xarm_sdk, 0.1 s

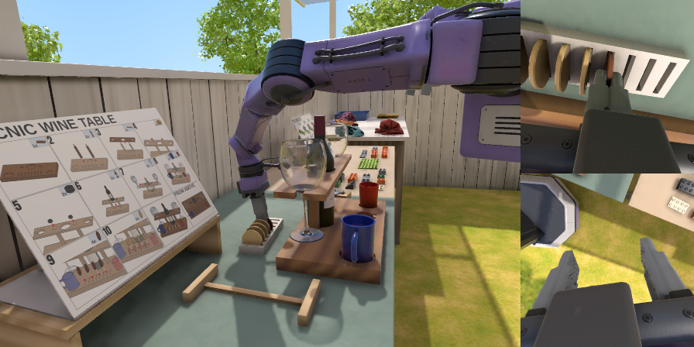R 430 -297 1125, 10 18 -98, 87 -50 -1, 70. L 580 248 813, -14 -9 -99, 53 -85 0, 5. Base. Camera -105 809 1153, 75 -62 -24, -64 -76 -5
right.set_servo_cartesian([429.7, -296.6, 1124.8, -179.6, -12.1, 59.9])
right.set_gripper_position(634)
left.set_servo_cartesian([579.9, 247.9, 813.1, 179.9, 9.6, 32.1])
left.set_gripper_position(41)
base.move(0.0, 0.0, 0.0)

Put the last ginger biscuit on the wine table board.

left.set_servo_cartesian([580.0, 247.8, 830.9, 179.9, 9.6, 32.1])
left.set_gripper_position(52)
